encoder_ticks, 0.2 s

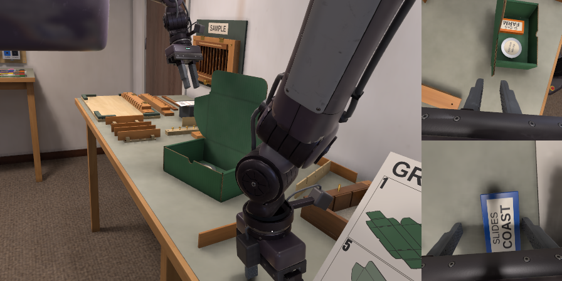R joints 50 91 -111 120 -24 -31 121, 236 -382 16, 14 -6 -99, -35 -94 1, 97. L joints 91 42 -100 72 -68 28 33, 573 184 227, -4 -47 -88, -100 3 4, 27. Torso joints 831. Base. Camera -148 -599 394, 69 65 -31, 70 -71 7
2618,3080,780,3416,1778,1694,3430,97,3080,2523,908,2867,1279,2371,2426,27,831,0,0,2048

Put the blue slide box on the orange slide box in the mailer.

2616,3082,779,3418,1784,1692,3427,57,3080,2523,908,2867,1279,2371,2426,27,831,0,0,2048
